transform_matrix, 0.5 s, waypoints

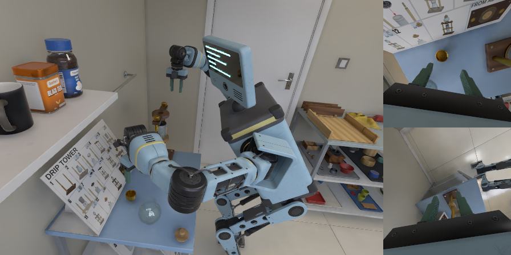R 478 -277 351, 0 -1 -100, -97 22 0, 41. L 571 232 136, 9 -5 -99, -49 -87 0, 66. Base. Camera 324 891 754, 4 -88 -48, -99 -8 7
right matrix: -0.224 -0.975 0.001 0.478 -0.975 0.224 -0.006 -0.277 0.006 -0.002 -1.000 0.351; gripper: 0.041
left matrix: 0.868 -0.488 0.088 0.571 -0.485 -0.873 -0.054 0.232 0.103 0.004 -0.995 0.136; gripper: 0.066
base: 0.000 0.000 0.000

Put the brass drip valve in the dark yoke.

right matrix: -0.225 -0.974 0.002 0.478 -0.974 0.225 -0.008 -0.277 0.007 -0.004 -1.000 0.351
left matrix: 0.869 -0.486 0.094 0.586 -0.484 -0.874 -0.054 0.246 0.108 0.001 -0.994 0.085
